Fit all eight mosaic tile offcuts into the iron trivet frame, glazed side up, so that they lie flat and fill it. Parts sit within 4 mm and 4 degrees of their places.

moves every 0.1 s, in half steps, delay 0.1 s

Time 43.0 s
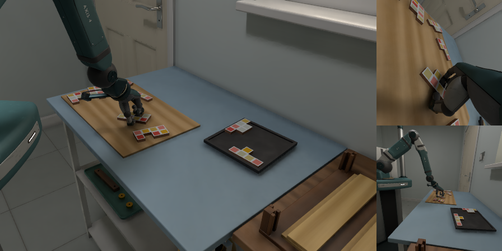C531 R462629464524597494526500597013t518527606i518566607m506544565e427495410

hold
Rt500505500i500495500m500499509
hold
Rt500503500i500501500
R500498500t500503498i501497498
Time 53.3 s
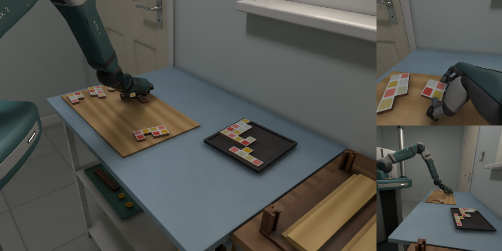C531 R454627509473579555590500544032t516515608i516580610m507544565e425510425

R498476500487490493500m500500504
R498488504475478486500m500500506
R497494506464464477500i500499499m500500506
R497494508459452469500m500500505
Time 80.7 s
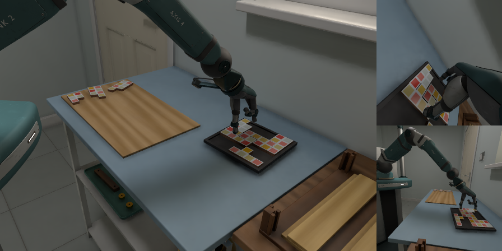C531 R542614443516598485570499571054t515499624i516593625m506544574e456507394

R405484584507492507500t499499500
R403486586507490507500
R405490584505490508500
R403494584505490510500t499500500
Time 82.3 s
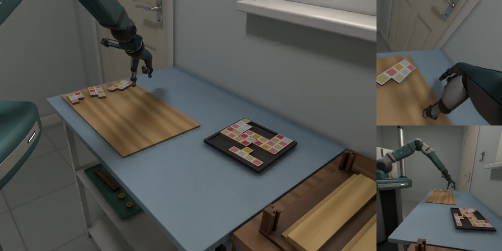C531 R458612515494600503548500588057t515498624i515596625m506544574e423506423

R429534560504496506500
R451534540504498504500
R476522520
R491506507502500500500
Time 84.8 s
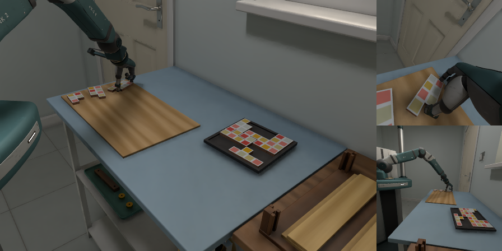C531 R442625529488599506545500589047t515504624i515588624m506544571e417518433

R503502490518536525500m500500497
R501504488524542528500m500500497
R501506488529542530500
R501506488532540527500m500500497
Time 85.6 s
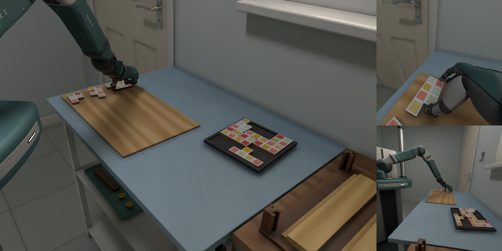C531 R441625526467581549583500555047t516504624i516588624m506544565e418515431

hold
hold
Rt500506500i500495500
Rt500499500i500500501
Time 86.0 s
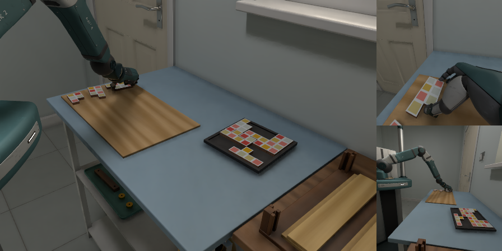C531 R441625526467579552585500553047t516504624i516588624m506544563e418515431

Rt500498500i500502501m500500501
R502498498t500497500i500502501
R502484498i500501501
R502472500
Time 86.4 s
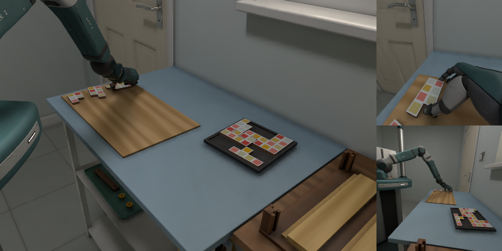C531 R441625526467579552585500553050t516502624i515591625m506544563e418515431

R502478500i500501500m500500502
Ri500501500m500500506
Rt499500500
Rm500500506
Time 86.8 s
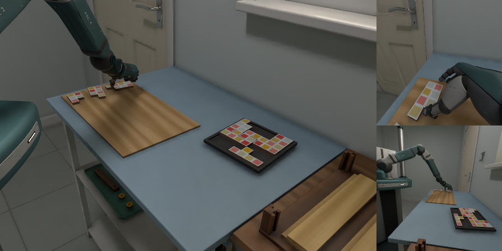C531 R441621526467579552585500553052t516501624i515592625m506544566e418512429

R498498500498498498500t500502499i500496497m500500506
R498490502489490491500t500508493i500488485
R498484506477478484500t500507493i500491489
R497484508466464473500t500505493m500500501
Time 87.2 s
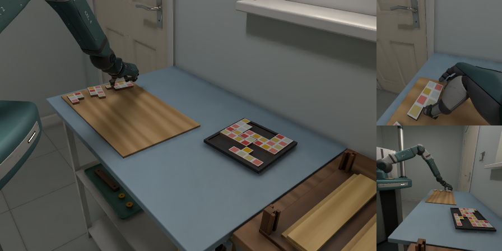C531 R441620526468583545581499558042t516507621i515582617m506544574e418511429

R495488508463452465500t500504492i500499497
R493494509465444461500t500503498i500498499
R493496509469438458500t500505499i501495498m500500497
R493498509476436456500t500502497i500501500m500499500
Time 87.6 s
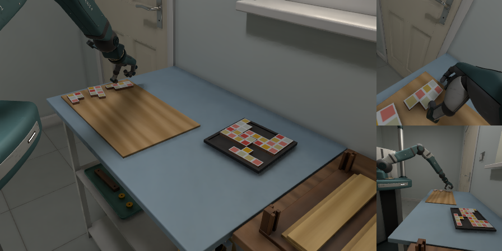C531 R441619527480597516559499581036t516511614i515580612m506544574e417512429

R491500507482434455500t500502498i500499499m500499500
R490502505488434455500t500504499i500497500m500500498
R492504503494436452500t500499500i500501500m500501501
R492506503500438450500t500498498i500502499
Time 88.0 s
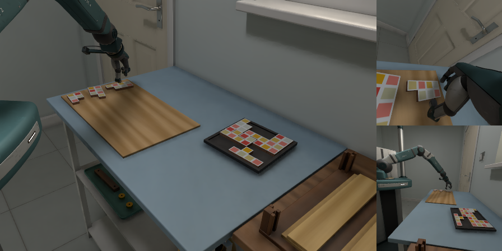C531 R440619528512599499512499599031t515514612i516578612m506543573e415513431

R490506503506438447500m500500502
R490510503514444445500t500499498
R492514501520452446500
R494518498518464454500
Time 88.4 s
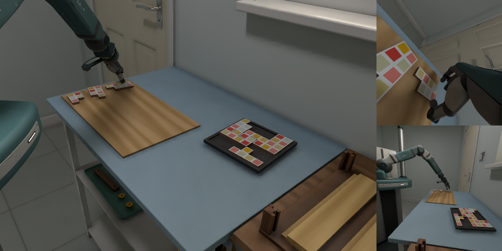C531 R439620529550584521463499593034t516513610i516580611m506544574e412513431

R494522500515476467500
R498524500509488483500
R500522500
R500518500
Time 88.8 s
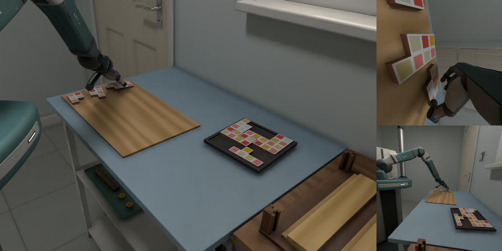C531 R439624530562570536449500586034t516513610i516580611m506544574e411516433

R500514500500500500500
R500510498
hold
hold
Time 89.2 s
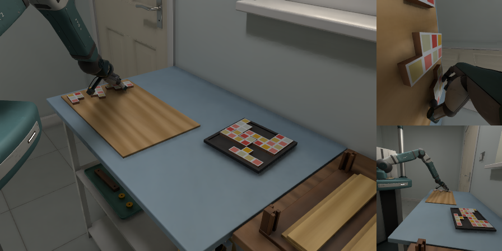C531 R439627530562570537449500586034t515513610i516580611m506544574e412518434

R500498500
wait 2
R498500500t501504497i501495497
R496502498
Ri500496497
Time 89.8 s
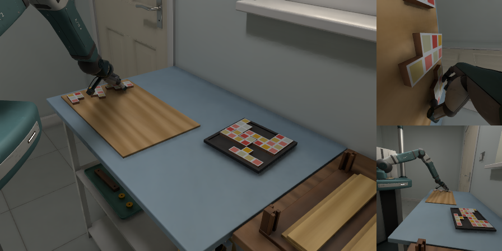C531 R439627530562570537449500586030t516516608i516577609m506544574e412518434

Rt499500500i499501500
R500500500t500502500i500499500m500500499
R500500500500502502500t500504500i501496500m500500497
R502498500493510515500t501505499i501495499
R502498502486518527500t500505499m500500497
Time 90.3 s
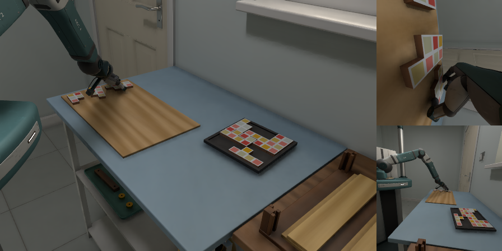C531 R438628530561571535450500587029t516517608i516577608m506544572e412518434

R502500502483528538500m500500497
R502500500483536543500t500506498i500494497m500500497
R502498500485540543500t501507498i501493498m500500497
R502498500489542541500m500500497
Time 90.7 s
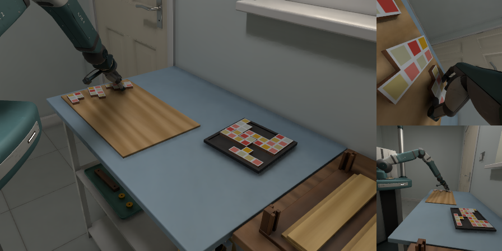C531 R438628529543589513471499596028t515517607i516576608m506544569e413518434

R500498500495540537500
R500498500498534528500m500500497
R500500500499520516500
Rm500500497
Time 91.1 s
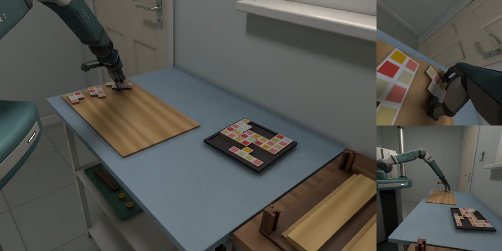C531 R438628529522597501496500600027t516518607i516577608m506544566e414519434

hold
hold
R498500500500496498500t500503499i500496499
R496498500500494496500t500499500i500499500m500500501
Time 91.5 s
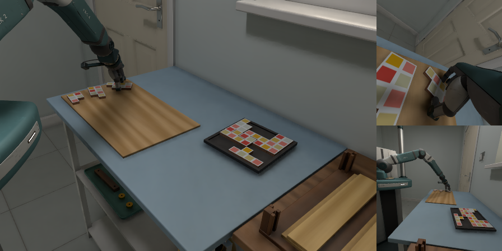C531 R438628529520598501499500600027t516518607i516577608m506544563e414519434

R496498500t500498500i500502500
Rt500497501i500502501
Ri500502501
hold
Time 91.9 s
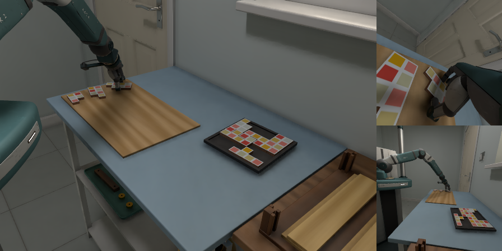C531 R437628529522598501497500600032t516515608i516579609m506544564e414519434

Rt500504499i500495499m500500510
R498500500
R496502500500498500500t500504499
Rt500501500i500499500
R498500498t500505500i501495499m500500498
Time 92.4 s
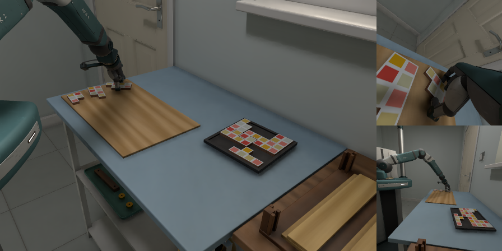C531 R437628529522598501496500600029t516517607i516577608m506544574e414519434

R500494498t500509499i501491498m500500497
R504486498500500500500t501510498m500500497
R519474488500504500500t501512497i502488496m500500497
R538466473500508500500m500500497
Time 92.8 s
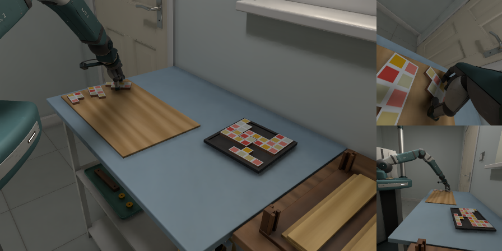C531 R437627529522597501496500600028t516517608i516576608m506544571e414518434

R563468455500512500500t501512497m500500497
R582472443500516500500m500500497
R593478438500518500500m500500497
R595484436500518500500
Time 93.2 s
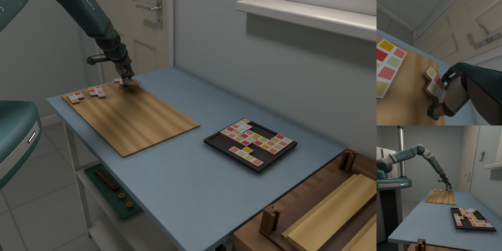C531 R449621520522598499505500600027t516518607i516576608m506544568e418511428

R595490436498520500500m500500497
R597492436498520500500
R597494434500520500500
R597492434500520500500m500501498
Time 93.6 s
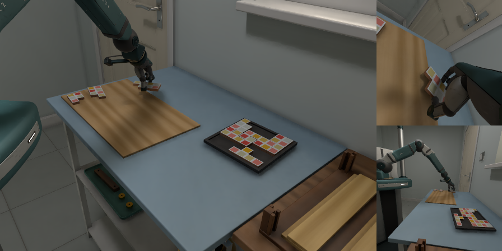C531 R470618507521598496519500598027t516518607i516576608m507544564e427507422

R597494434500520500500
R597496434500518498500
R597498434500518498500
R595498434500520500500
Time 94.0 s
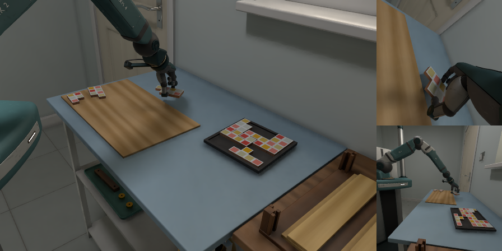C531 R493617491521598493535500594028t516518607i516576608m507545562e437506414

R595500434500520500500
R595502434500520500500
R597502434500518500500
R597500432498518500500
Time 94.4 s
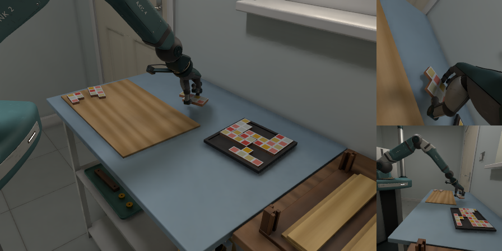C531 R514617477519598490549500587028t516518607i516576608m507545562e446508408

R595502432500518500500
R595504434500518498500
R595506434500518498500
R595506434500518500500
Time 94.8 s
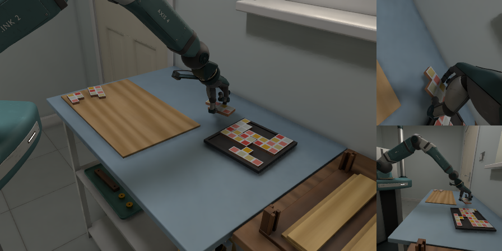C531 R534618463517598487561500579028t516518607i516576608m507545562e455514403

R593510434500516500500
R589514437500514498500
R572516448500512498500
R551518462500508498500
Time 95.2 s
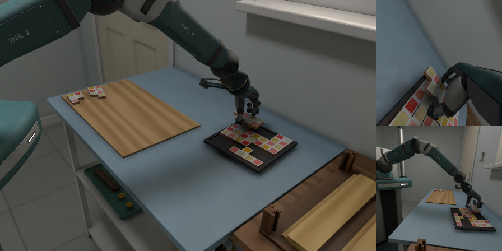C531 R554621450515598484570501571028t516518607i516576608m507545562e464524398

R526512480500504498500
hold
hold
hold
